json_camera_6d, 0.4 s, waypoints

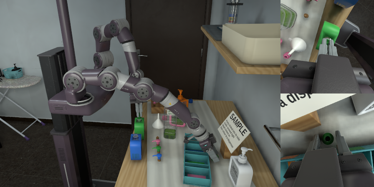R 370 307 1050, 56 80 22, -21 39 -90, 44. L -5 118 1213, 6 97 23, -99 8 -11, 7. Base. Camera 742, -3 -92 -40
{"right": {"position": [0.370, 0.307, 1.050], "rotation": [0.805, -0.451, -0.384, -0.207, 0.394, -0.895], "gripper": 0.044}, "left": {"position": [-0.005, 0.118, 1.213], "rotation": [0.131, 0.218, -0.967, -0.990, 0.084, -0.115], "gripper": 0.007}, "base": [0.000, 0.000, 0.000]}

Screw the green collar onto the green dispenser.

{"right": {"position": [0.371, 0.308, 1.050], "rotation": [0.805, -0.452, -0.385, -0.207, 0.395, -0.895], "gripper": 0.044}, "left": {"position": [-0.005, 0.119, 1.213], "rotation": [0.131, 0.219, -0.967, -0.990, 0.083, -0.115], "gripper": 0.000}, "base": [0.000, 0.000, 0.000]}
